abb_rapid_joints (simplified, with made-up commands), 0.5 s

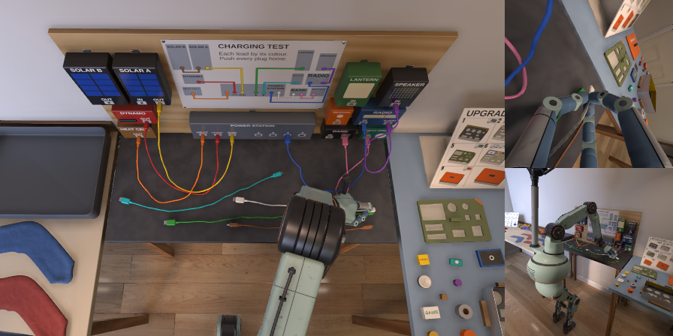R joints 12 49 106 78 -49 43, 475 -300 811, 18 -81 -57, -81 -45 39, 2, tips 0 -9 146, 7 3 145, -8 5 147. Torso joints 263. Base. Camera 178 31 1877, 35 2 -94, 9 -100 1
MoveAbsJ [11.7,49.3,106.1,77.9,-48.9,43.3], v10, fine, tool0;
g_MoveTo 1.9;
Set_thumb [0.0,-9.3,146.1];
Set_index [7.1,3.4,145.1];
Set_middle [-8.4,4.7,146.5];
Set_torso [262.7];
Set_base [0.0,0.0,0.0];

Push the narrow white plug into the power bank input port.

MoveAbsJ [13.7,46.2,116.5,53.5,-51.7,57.4], v200, fine, tool0;
g_MoveTo 0.0;
Set_thumb [0.0,-3.9,143.3];
Set_index [0.7,0.4,141.4];
Set_middle [-0.5,-0.3,141.6];
